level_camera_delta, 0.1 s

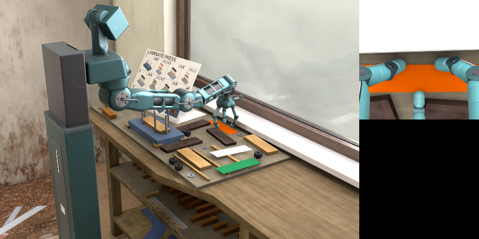R 222 896 2191, 0 100 -1, 0 -1 -100, 57, tips 0 -32 152, 30 17 152, -38 22 153. Base. Camera 926, 0 37 93, 100 0 0

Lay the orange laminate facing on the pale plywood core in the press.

R500489500500500500485t500503499i495497498m511493498 B500500500
